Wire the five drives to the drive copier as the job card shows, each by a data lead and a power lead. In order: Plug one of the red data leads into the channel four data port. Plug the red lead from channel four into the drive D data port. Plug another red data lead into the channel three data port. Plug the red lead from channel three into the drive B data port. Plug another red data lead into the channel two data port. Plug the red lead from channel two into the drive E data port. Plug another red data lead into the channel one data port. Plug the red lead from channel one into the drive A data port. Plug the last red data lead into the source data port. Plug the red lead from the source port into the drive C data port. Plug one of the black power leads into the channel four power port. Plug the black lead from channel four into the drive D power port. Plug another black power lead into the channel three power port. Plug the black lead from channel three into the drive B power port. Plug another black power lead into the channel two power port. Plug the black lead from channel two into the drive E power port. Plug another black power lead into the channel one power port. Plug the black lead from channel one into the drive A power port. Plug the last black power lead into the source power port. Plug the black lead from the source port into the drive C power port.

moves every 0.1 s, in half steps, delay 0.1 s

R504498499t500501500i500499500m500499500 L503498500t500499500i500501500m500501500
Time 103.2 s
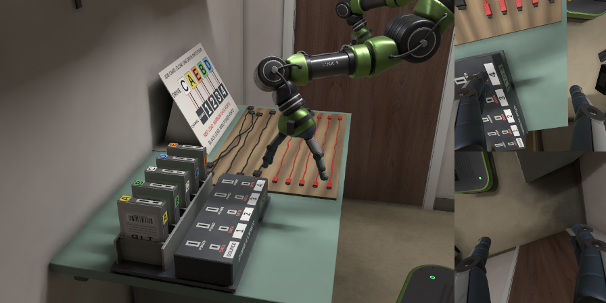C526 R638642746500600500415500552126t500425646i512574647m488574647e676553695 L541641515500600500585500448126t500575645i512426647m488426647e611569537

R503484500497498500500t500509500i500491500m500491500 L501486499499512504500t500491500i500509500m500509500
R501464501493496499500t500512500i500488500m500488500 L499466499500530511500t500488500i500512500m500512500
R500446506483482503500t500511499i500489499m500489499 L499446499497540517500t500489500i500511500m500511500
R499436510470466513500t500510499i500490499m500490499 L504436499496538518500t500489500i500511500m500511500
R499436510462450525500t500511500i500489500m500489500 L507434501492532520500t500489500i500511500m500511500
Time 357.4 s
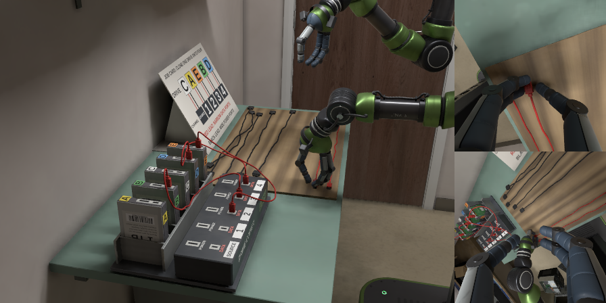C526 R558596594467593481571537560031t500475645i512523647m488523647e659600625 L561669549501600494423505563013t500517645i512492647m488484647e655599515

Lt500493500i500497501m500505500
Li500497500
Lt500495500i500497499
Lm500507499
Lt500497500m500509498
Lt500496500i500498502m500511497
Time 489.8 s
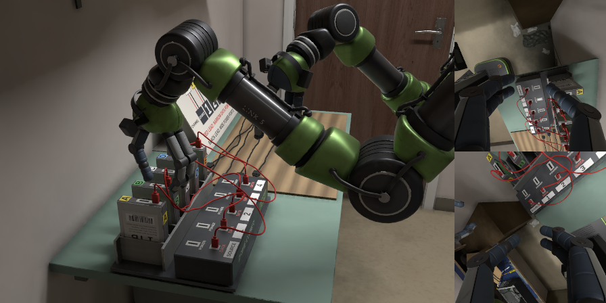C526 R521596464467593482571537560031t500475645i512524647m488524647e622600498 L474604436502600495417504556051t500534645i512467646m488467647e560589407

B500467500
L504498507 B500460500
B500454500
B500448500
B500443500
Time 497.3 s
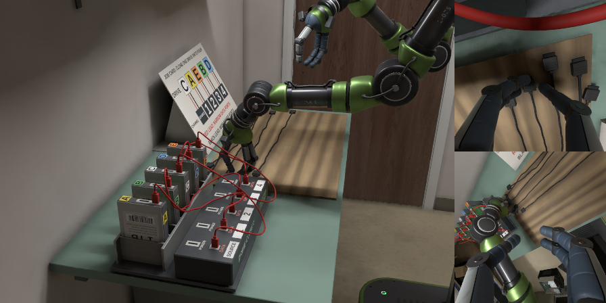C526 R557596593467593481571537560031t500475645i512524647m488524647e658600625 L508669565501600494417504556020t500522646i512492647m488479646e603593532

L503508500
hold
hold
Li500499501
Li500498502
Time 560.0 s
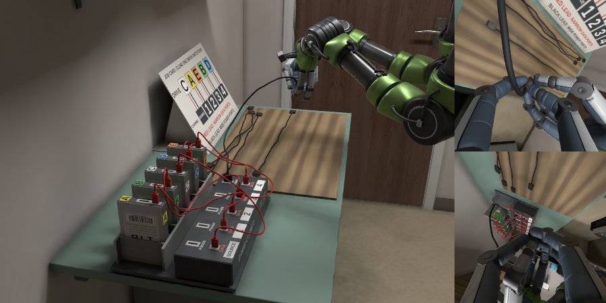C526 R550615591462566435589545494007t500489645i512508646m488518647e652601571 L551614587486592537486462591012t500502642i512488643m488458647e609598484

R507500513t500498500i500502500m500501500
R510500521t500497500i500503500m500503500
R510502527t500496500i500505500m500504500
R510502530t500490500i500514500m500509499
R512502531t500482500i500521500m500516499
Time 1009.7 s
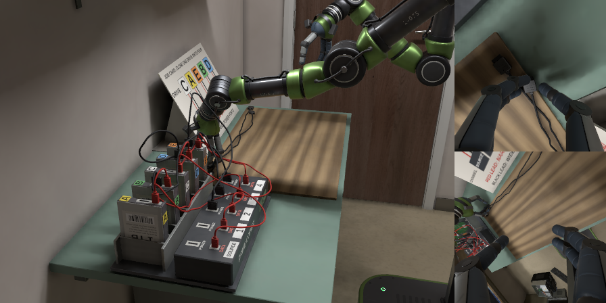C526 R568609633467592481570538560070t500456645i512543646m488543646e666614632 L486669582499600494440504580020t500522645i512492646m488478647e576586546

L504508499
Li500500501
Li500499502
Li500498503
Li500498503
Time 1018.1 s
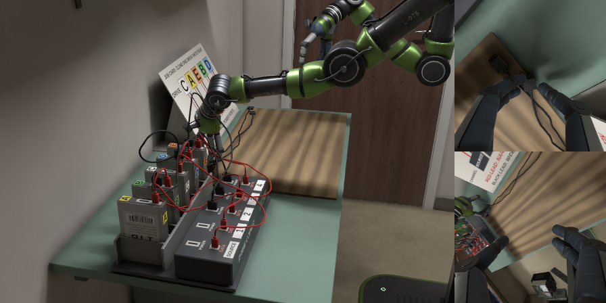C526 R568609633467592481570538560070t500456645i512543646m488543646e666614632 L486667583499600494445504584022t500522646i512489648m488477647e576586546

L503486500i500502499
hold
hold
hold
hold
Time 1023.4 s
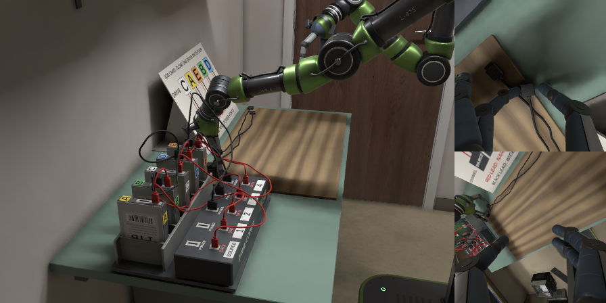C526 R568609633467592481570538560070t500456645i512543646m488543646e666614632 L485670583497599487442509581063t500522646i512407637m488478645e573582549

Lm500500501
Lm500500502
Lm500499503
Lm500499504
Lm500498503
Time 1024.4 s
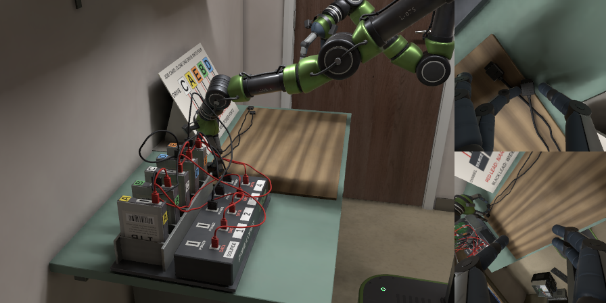C526 R568609633467592481570538560070t500456645i512543646m488543646e666614632 L485670583498599487441509581063t500522646i512407637m488477647e573582549

L508504497
Lm500497501
Lm500500503
hold
Lm500501505
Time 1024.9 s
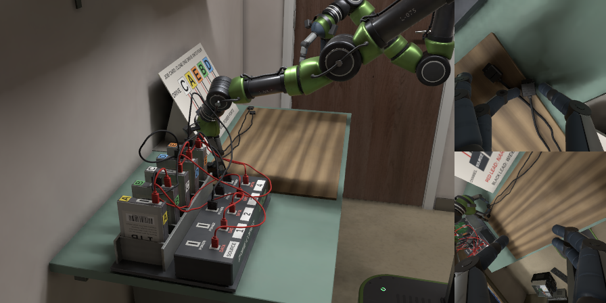C526 R568609633467592481570538560070t500456645i512543646m488543646e666614632 L485671583497599487441509581063t500522646i512407637m488477644e573583548

Lm500503504
Lm500503504
Lm500501504
R497500500 Lm500499502
Lm500497500
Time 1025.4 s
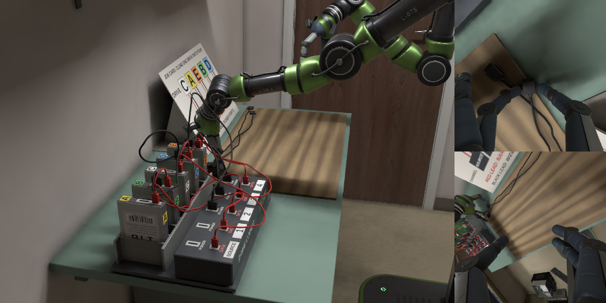C526 R568609633467592481570538560070t500456645i512543646m488543646e666614632 L485670583498599487441509581062t500522646i512407637m488479649e573582549

Lm500496497
Lm500494496
Lm500494496
hold
Lm500495502
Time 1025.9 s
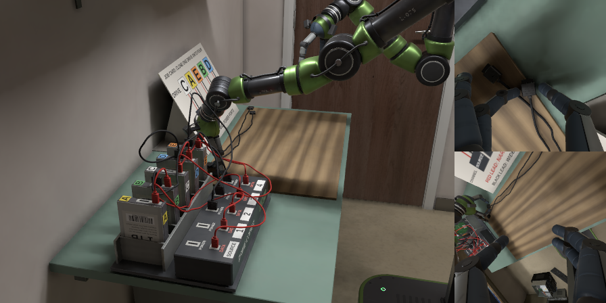C526 R568609633467592481570538560070t500456645i512543646m488543646e666614632 L485671583498599487441509581064t500522646i512407637m488476643e573582549

Lt500494500m500507504
Lm500509504
Lt500495500m500513503
Lm500513502
Lm500513502
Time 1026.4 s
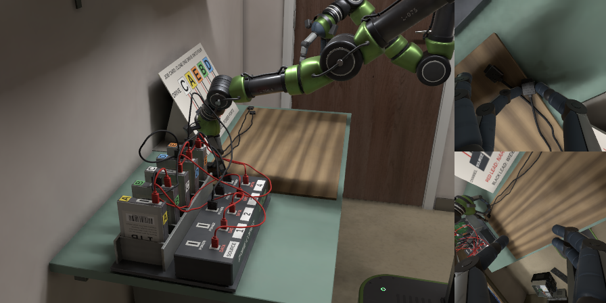C526 R568609633467592481570538560070t500456645i512543646m488543646e666614632 L486670582498599487441509581056t500517646i512407637m488480648e573583548

Lt500498499m500516499
Lt500497499m500520495
Lt500496499m500523491
Lt500496499m500519492
Lt500495498m500516492
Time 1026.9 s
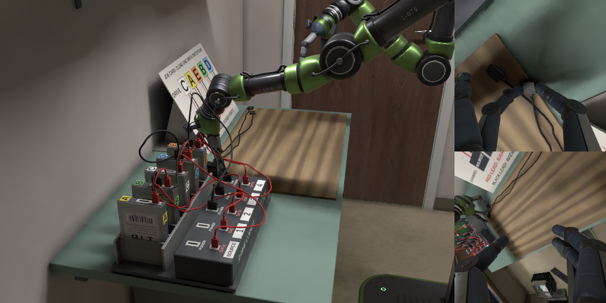C526 R568609633467592481570538560070t500456645i512543646m488543646e666614633 L486669582499599487442510581055t500516646i512407637m488482650e573582549

Lt500494498m500515492
hold
Lm500519491
Lt500495499m500523490
Lt500496500m500526489
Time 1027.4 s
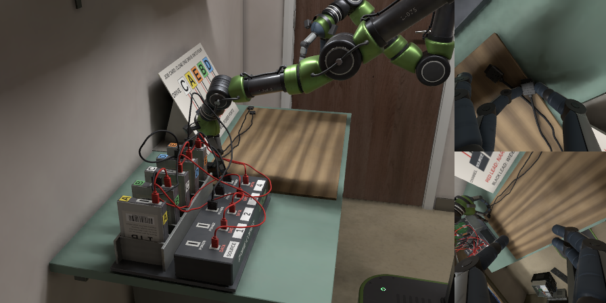C526 R568609633467592481570538560070t500456645i512543646m488543646e666614633 L486670582498599487442510581054t500515645i512407637m488482646e573582549

Lm500524491
Lt500494498m500521493
Lt500491496m500520495
L501500501t500489495m500518497
L501498501t500488494m500517498
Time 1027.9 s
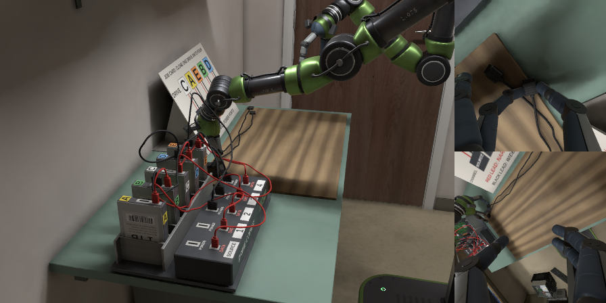C526 R568609633467592481570538560070t500456645i512543646m488543646e666614633 L486670582498599487442509581055t500518646i512407637m488485646e573582548

L503496500t500486493
L503494500t500486493m500519494
L504492499m500519491
L504486499t500489497m500516492
L504482499t500491500m500513493
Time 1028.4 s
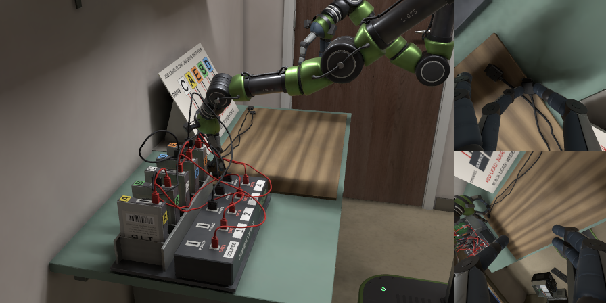C526 R568609633467592481570538560070t500456645i512543646m488543646e666614633 L485669583498599487441509581048t500511642i512407637m488486648e574584548

L503482497t500497503m500510493
L501482499t500502505m500509494
hold
hold
Lt500500496m500500501
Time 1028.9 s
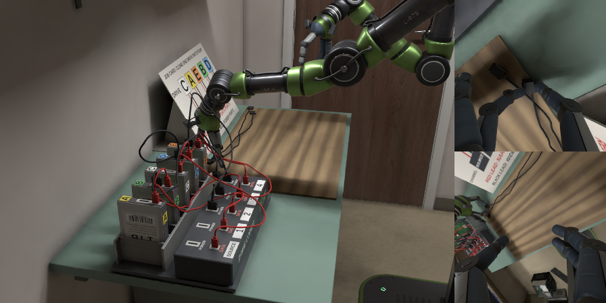C526 R568609633467592481570538560070t500456645i512543646m488543646e666614632 L486666583497599487441509581053t500516649i512407637m488486646e576586547

Lt500501493m500500502
Lt500505493m500500502
Lt500501495
Lt500499501m500500499
R504498499 Lt500497503
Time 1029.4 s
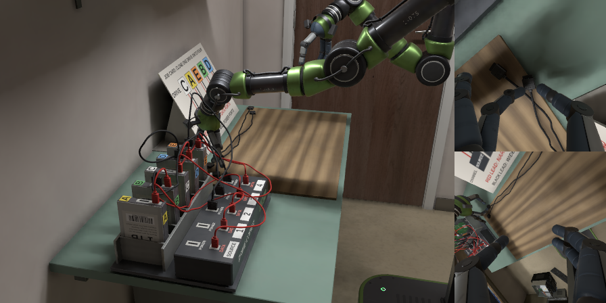C526 R568609633467592481570538560070t500456645i512543646m488543646e666614632 L486666583497599487441509581055t500518641i512407637m488485648e576586547

Lm500500499
Lt500499502
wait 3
Lt500506500m500493500
hold
Lm500495500
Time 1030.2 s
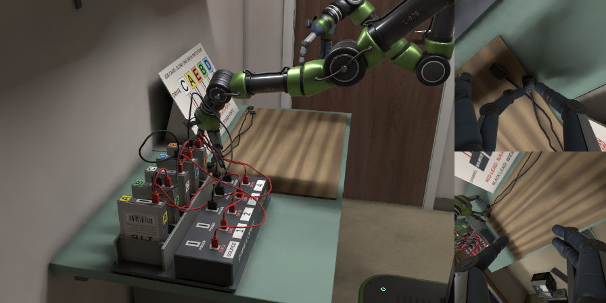C526 R568609633467592481570538560070t500456645i512543646m488543646e666614632 L486666583497599487441509581057t500519645i512407637m488482647e576586547

hold
hold
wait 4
L501502499499500499500
L501506496
L500508494497500497500
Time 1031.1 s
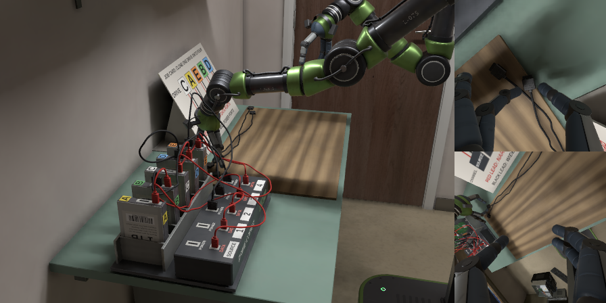C526 R568609633467592481570538560070t500456645i512543646m488543646e666614632 L486667582498599487441510580062t500522645i512407637m488479647e576585548

L501508493497502497500
L500508494497502497500
L501510496
L501508499
L503508500
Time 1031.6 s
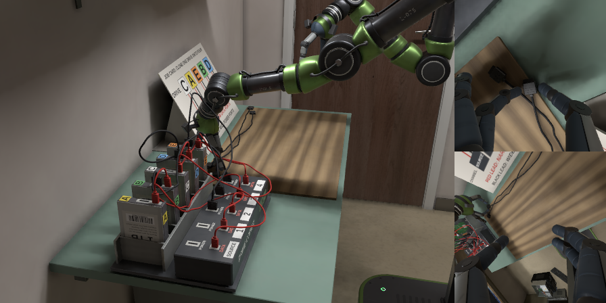C526 R568609633467592481570538560070t500456645i512543646m488543646e666614632 L485669582499599485442512581062t500522645i512407637m488479647e573582548

L504508499
L504506499
hold
hold
Lm500499500
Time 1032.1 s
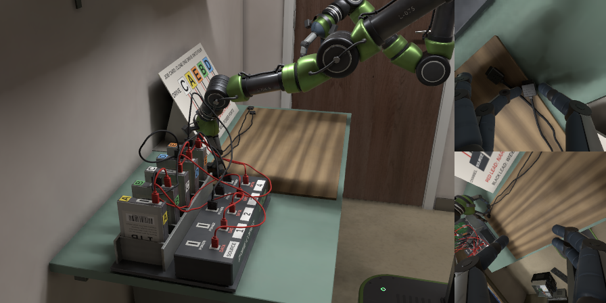C526 R568609633467592481570538560070t500456645i512543646m488543646e666614632 L485670582500599485442512581062t500522645i512407637m488479646e572581549

L501500499
hold
Lm500498501
hold
L504500499
Lm500499501
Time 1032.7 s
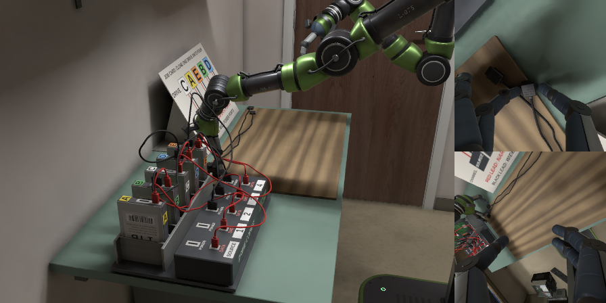C526 R568609633467592481570538560070t500456645i512543646m488543646e666614632 L485670582500599485442512581062t500522645i512407637m488478647e571580549

Lm500500501
hold
Lt500490500m500507500
Lm500515499
Lm500516499
Lt500495500
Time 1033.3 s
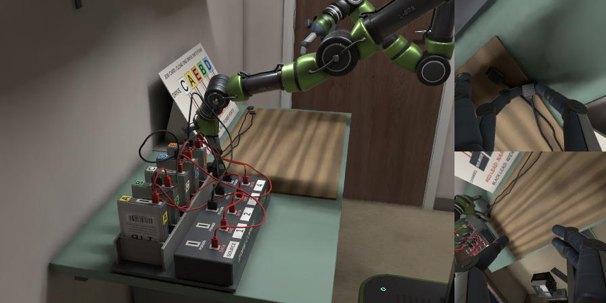C526 R568609633467592481570538560070t500456645i512543646m488543646e666614632 L485670582500599485442512581055t500516646i512407637m488480648e571580549

Lt500493498
Lt500490497
Lt500488496
Lt500488495
Lt500488494
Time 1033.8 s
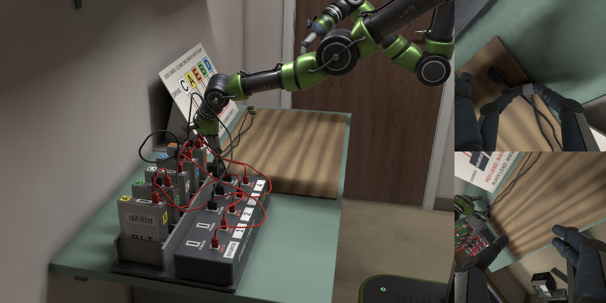C526 R568609633467592481570538560070t500456645i512543646m488543646e666614632 L485670582500599485442512581052t500513646i512407637m488480650e571579549

hold
Lt500490495
Lt500492496
Lt500494497
Lt500496499
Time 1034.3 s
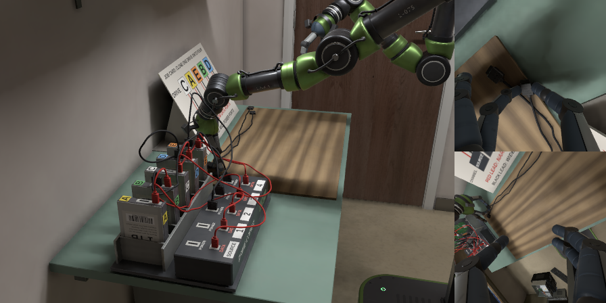C526 R568609633467592481570538560070t500456645i512543646m488543646e666614632 L485669582500599485442512581051t500511644i512407637m488479650e571579549

Lt500497500
hold
hold
Lt500499500
Lt500498499
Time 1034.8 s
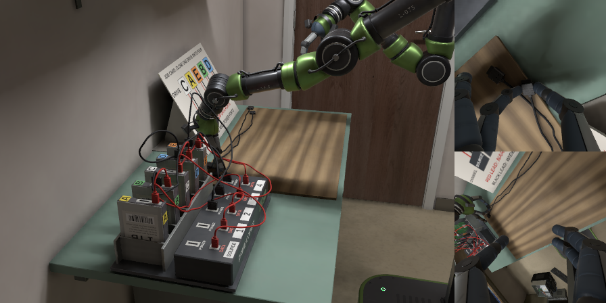C526 R568609633467592481570538560070t500456645i512543646m488543646e666614632 L485670582500599485442512581053t500513646i512407637m488480650e571580549

Lt500497498
Lt500494497
Lt500492497
Lt500491497
Lt500490497
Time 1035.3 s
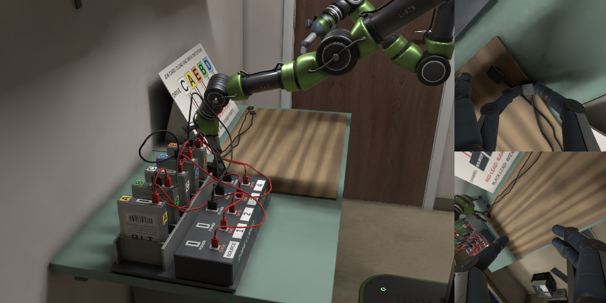C526 R568609633467592481570538560070t500456645i512543646m488543646e666614632 L485670582500599485442512581053t500514645i512407637m488481650e571579549

Lt500489497
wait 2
Lt500491497
Lt500492497
L504506496t500493497
L504504496t500494496
L504500496
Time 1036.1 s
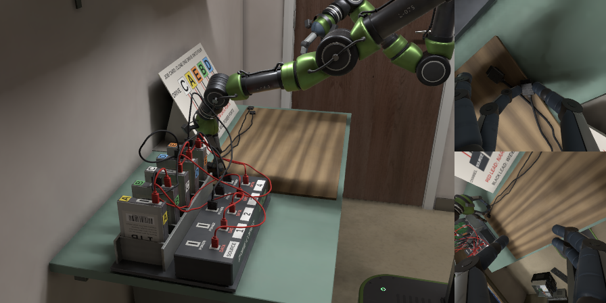C526 R568609633467592481570538560070t500456645i512543646m488543646e666614632 L485669582500599485442512581052t500512646i512407637m488479650e571580549

L504498496
L503494497
L503488497
L504484499t500500502
L504482499t500502503
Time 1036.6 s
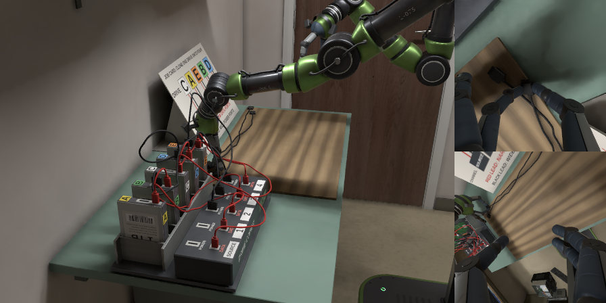C526 R568609633467592481570538560070t500456645i512543646m488543646e666614632 L485668582500599485442512581048t500511644i512407637m488484649e572581549

L504482499t500503504
Lt500499502
Lt500495499
L503496500t500490495
hold
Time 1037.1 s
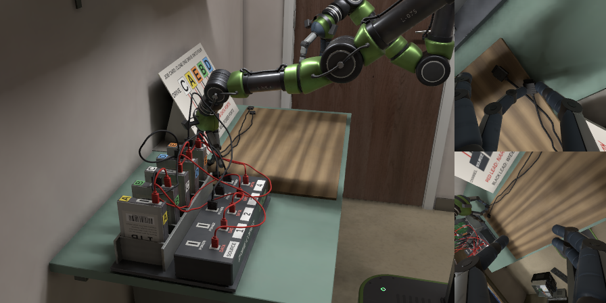C526 R568609633467592481570538560070t500456645i512543646m488543646e666614632 L485666581499599485442512581052t500516649i512407637m488487649e574584548

hold
L510498498500492500500t500499498
L518496496500484500500
L525496494500480500500t500501498
L528494494500478500500t500499499
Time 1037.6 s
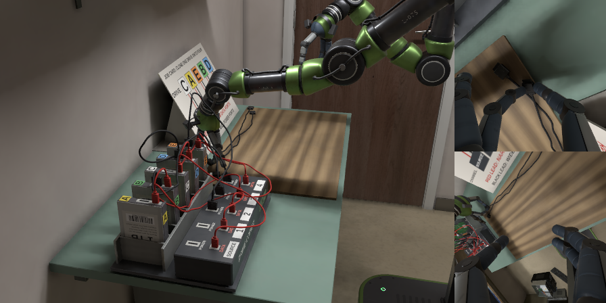C526 R568609633467592481570538560070t500456645i512543646m488543646e666614632 L487666581500599485437512577051t500514645i512407637m488487649e577587547

L528496494500478500500t500496499
L528496494500476500500t500494500
L527496495500476500500
L528496494500476500500
L527498495500478500500
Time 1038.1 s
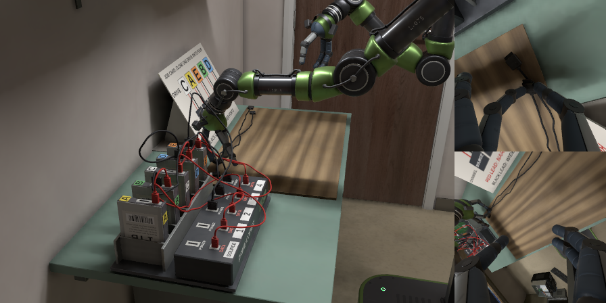C526 R568609633467592481570538560070t500456645i512543646m488543646e666614632 L492665580503599486425512566050t500513646i512407637m488486649e584593546

L527502495500480500500
L524504495499482501500
L524504495499482501500
L524504495500482500500
L524506495500482500500
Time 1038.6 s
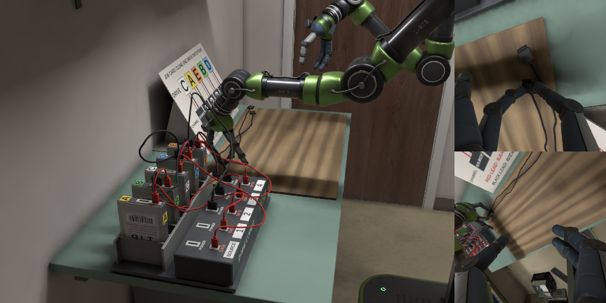C526 R568609633467592481570538560070t500456645i512543646m488543646e666614632 L497666579504599486418512556050t500513646i512407637m488486649e588596546

L518508496
L511510497
L506512497
L503510500
L503508500t500499499
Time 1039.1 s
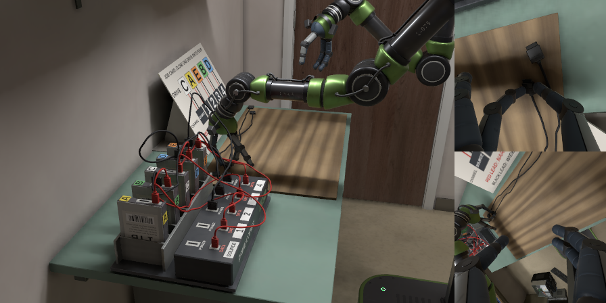C526 R568609633467592481570538560070t500456645i512543646m488543646e666614632 L499668579505599486414512550050t500513646i512407637m488486649e591598545

Lt500498499
L503504500t500497498
Lt500495498
Lt500493498
Lt500492498
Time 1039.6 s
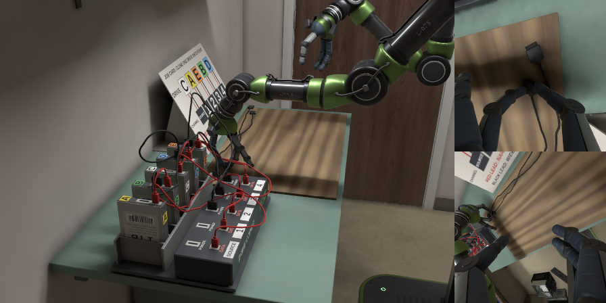C526 R568609633467592481570538560070t500456645i512543646m488543646e666614632 L499668579505599486414512550050t500514645i512407637m488486649e590597545

L503506500
L504508499
L504510499
hold
hold
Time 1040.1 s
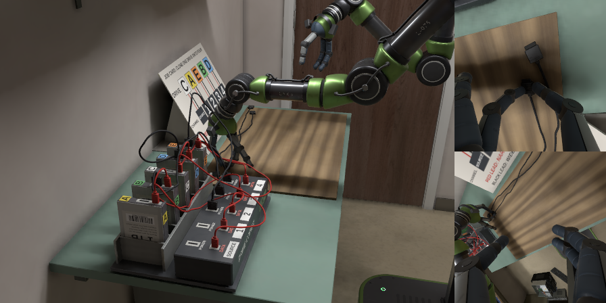C526 R568609633467592481570538560070t500456645i512543646m488543646e666614632 L499668579505599486414511550049t500511645i512407637m488485649e590597545

hold
hold
hold
R500500500 Lt500502501
Lt500503501
Lt500503501
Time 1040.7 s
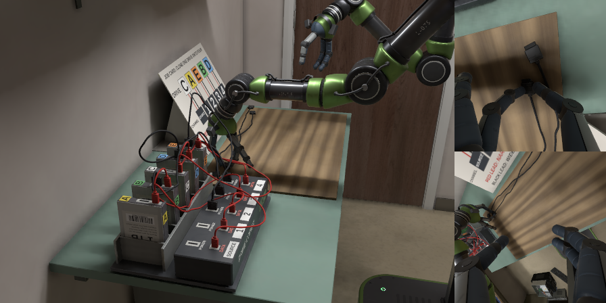C526 R568609633467592481570538560070t500456645i512543646m488543646e666614632 L499669579505599486414512550050t500513646i512407637m488485649e590597545

Lt500500499
Lt500497498
Lt500493497
hold
Lt500514500m500489500
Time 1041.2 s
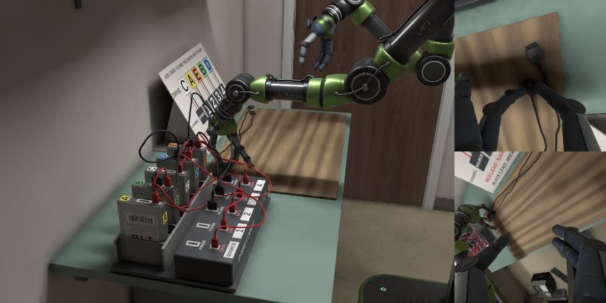C526 R568609633467592481570538560070t500456645i512543646m488543646e666614633 L499669579505599486415512550051t500514645i512407637m488486648e590597545

Lt500524499m500484499
Lt500524499m500484499
R501498499 Lt500509500m500486499
Lt500500503m500501501
Lm500508501
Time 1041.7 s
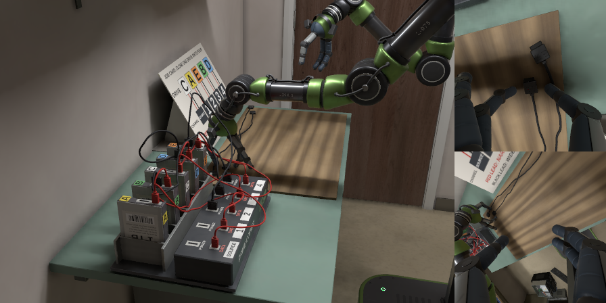C526 R568609633467592481570538560070t500456645i512543646m488543646e666614633 L499669579505599486414511550077t500532644i512407637m488469647e590597545

Lm500510501
Lm500507500
hold
Lm500502500
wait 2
R501494499 L506500497
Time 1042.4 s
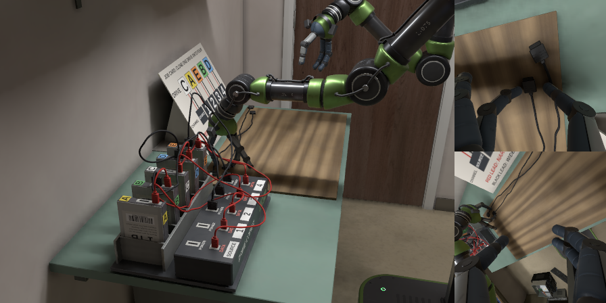C526 R568609633467592481570538560070t500456645i512543646m488543646e666614633 L499669579504599487414511551069t500530647i512407637m488480648e590598545

R501480499e497482500 L506488497e496478501
R501462499e497464500 L506468497e494460503
R501446499e499448501 L503450497t500500501e494444503
R504444499e500444500 L503442500m500499499e494440503
R504450499e500448500 L503448500e494444503
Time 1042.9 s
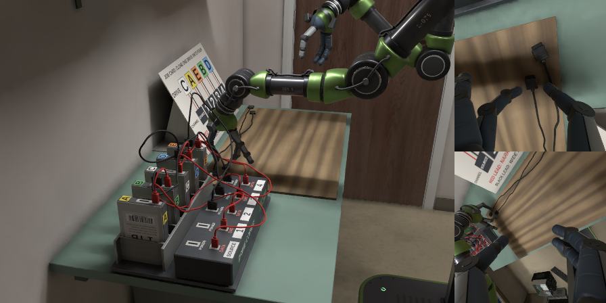C526 R568603633467592481570538560070t500456645i512543646m488543646e665610633 L499664579505599486414512550070t500530647i512407637m488480648e590593545

R503468500e500464500 L503466500m500499499e494460503
hold
L501494499
hold
hold
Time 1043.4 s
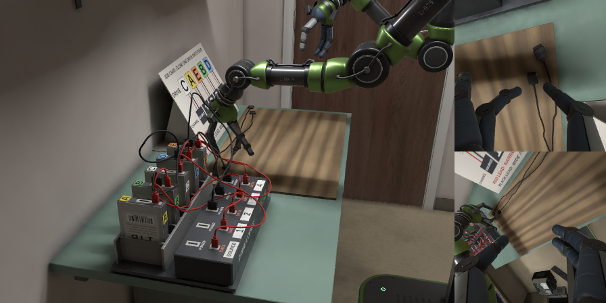C526 R568598633467592481570538560070t500456645i512543646m488543646e666603632 L499659579505599486414512551070t500530648i512407637m488479647e590586545

hold
hold
B500493500
B500479499
B500465499
B500457499
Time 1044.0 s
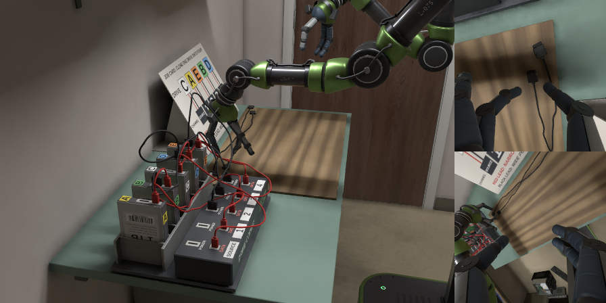C526 R568598635467593482571537560070t500456645i512543646m488543646e667603636 L500659581505599487415512551070t500530648i512407637m488479647e591586549

B500458499
B500467499
B500483499
hold
hold
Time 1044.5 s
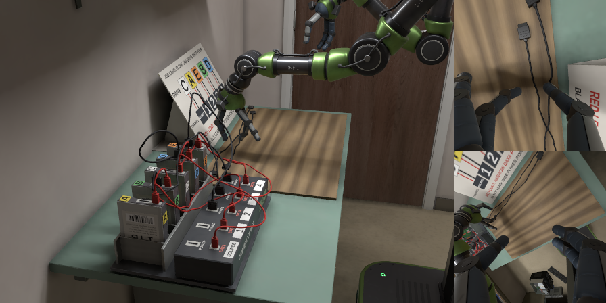C526 R575598658467592480571539559070t500456645i512543646m488543646e672603654 L506658603505599485415512551070t500530648i512407637m488479647e596586567

hold
hold
hold
hold
hold
